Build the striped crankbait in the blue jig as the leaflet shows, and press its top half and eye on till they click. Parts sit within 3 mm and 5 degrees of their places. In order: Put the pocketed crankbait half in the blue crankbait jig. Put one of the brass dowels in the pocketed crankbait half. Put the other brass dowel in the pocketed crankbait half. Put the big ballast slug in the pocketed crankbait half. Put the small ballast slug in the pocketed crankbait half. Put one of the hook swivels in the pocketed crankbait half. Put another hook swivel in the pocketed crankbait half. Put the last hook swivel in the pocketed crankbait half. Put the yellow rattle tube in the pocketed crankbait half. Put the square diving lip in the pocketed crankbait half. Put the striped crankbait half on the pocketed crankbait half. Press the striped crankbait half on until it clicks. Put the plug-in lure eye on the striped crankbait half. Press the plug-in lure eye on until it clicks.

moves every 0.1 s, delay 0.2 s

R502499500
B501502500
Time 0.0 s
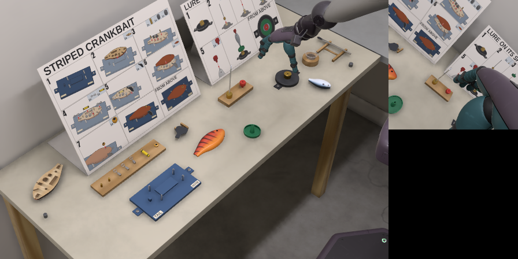C545 R568784602500600500420500560096t515488623i521606624m504606625r487607622l472604602e646675548

B505509500
B510518500
B516527500
B520536500
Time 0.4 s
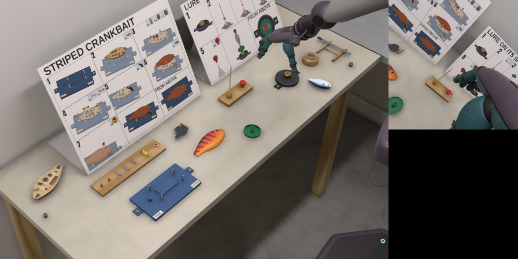C545 R565784601500600500420500560096t515488623i521606624m504606625r487607622l472604602e642675546

B524543501
R499500499 B527548501
B530552501
B531556500
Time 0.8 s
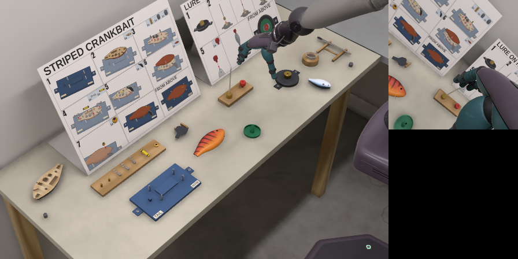C545 R546784592500600500420500560096t515488623i521606624m504606625r487607622l472604602e623675538

B533559500
B533560500
B533558501
B531556501
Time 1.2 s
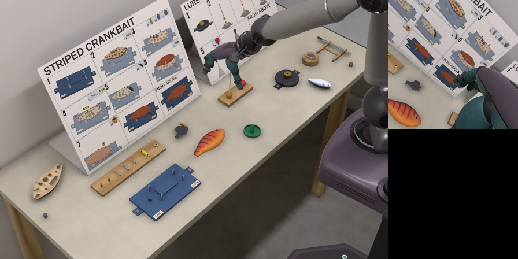C545 R519784580500600500420500559096t515488623i521606624m504606625r487607622l472604602e597675526

B529553500
B527548500
B524541500
B520534501
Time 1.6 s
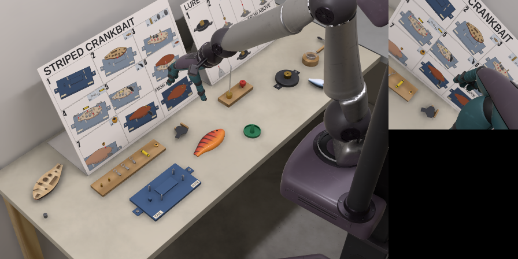C545 R494784569500600500420500559096t515488623i521606624m504606625r487607622l472604602e573675515

B515527500
B510518500
B505509500
hold
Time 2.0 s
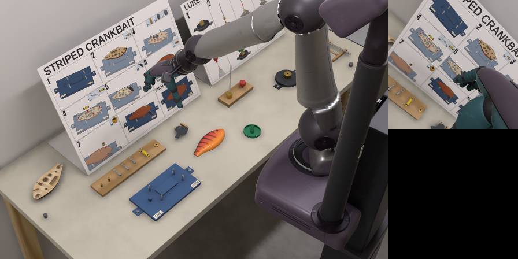C545 R481784563500600500420500559096t515488623i521606624m504606625r487607622l472604602e560674509

hold
hold
hold
hold
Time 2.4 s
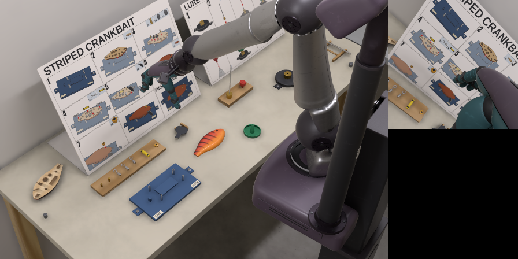C545 R481784563500600500420500559096t515488623i521606624m504606625r487607622l472604602e559675509

hold
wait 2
Ri499500500m500491500r500498500
Ri497500500m500470494r500475500l501490505
Ri495500500m501448474r501445484l504460505
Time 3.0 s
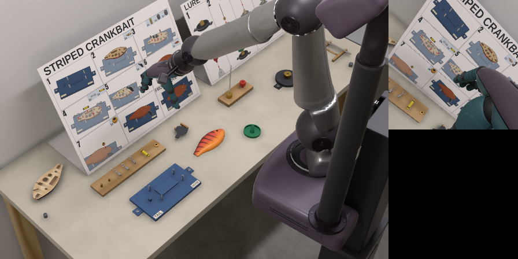C545 R481784563500600500419500559096t515488623i521606624m504606625r487607622l472604602e559675509

Ri495500500m502450454r502441458l507438483
Rm502471458r502463446l506449456
Rr501488463l503477457
Rl500498474
